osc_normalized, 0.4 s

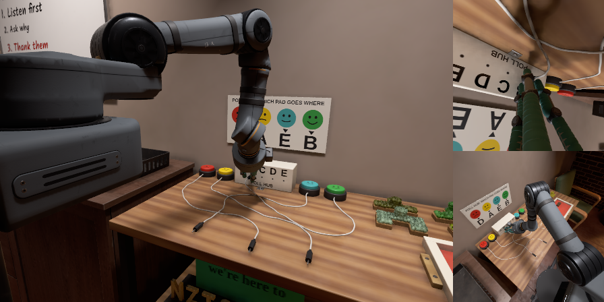R 693 -53 54, 72 23 -65, -69 25 -68, 22. Base. Camera -139 -351 356, 88 41 -24, 43 -90 2

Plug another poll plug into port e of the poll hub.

[-0.031, -0.007, 0.029, 0.000, 0.000, 0.000, 0.61, 0.000, 0.000, 0.000]
